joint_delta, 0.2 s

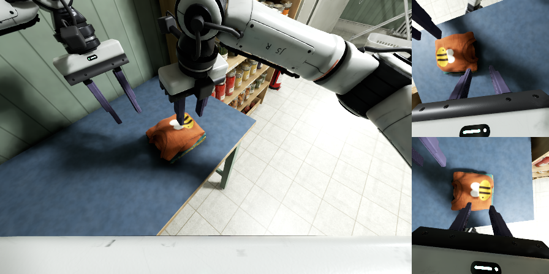R joints 84 10 -71 97 -103 98 49, 447 43 156, 17 15 -97, 56 -83 -3, 49. L joints 100 48 -93 92 -69 94 -94, 455 219 156, -17 -18 -97, -66 75 -3, 48. Torso joints 319. Base. Head 0 54. Camera 143 0 478, 58 0 -81, 0 -100 0

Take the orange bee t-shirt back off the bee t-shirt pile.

R497483490540489500533500 L492479501471503500487500
